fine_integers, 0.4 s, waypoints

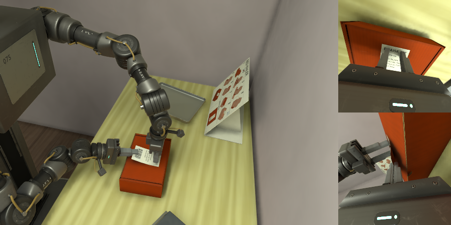R 500 4 99, 91 35 -24, -26 1 -97, 0. L 592 4 96, 0 0 -100, -2 -100 0, 30. Base. Camera 661 -691 917, -4 77 -64, 99 12 8
50050,392,9878,-14975,11414,-7706,0,59195,395,9555,-31408,319,29,2996,0,0,0

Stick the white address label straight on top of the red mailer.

50044,427,10445,-15017,11338,-7649,1400,59207,388,8639,-31408,313,13,2996,-2,0,0
